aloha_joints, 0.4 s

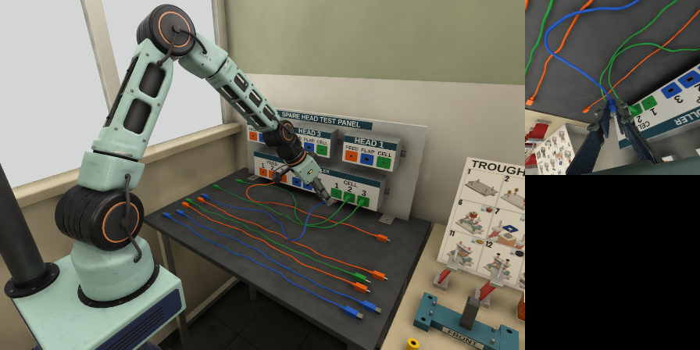R joints -12 32 -25 111 -9 8 34, 614 -157 117, 48 -30 -82, 54 84 0, 13. Torso joints 374. Base. Camera -134 -508 570, 71 57 -41, 62 -79 -3
[-0.202, 0.553, -0.444, 1.940, -0.160, 0.138, 0.602, 0.09, 0.374, 0.000, 0.000, 0.000]

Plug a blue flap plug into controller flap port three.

[0.005, 0.562, -0.125, 1.896, -0.226, 0.091, 0.394, 0.00, 0.374, 0.000, 0.000, 0.000]
